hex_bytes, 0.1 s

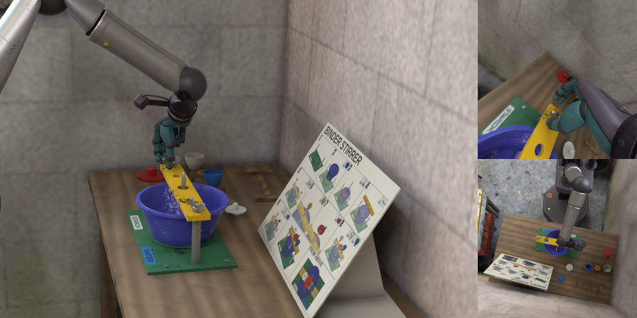R -148 606 1765, 0 100 0, -39 0 92, 40, tips 16 18 125, 24 73 125, 7 73 125, -10 40 66, -22 39 59. Base. Camera 746, 1 32 95, 100 -4 0

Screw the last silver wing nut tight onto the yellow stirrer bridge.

8008008008008008009B67E77FD7FF800800800800800800800800800800800800800800800
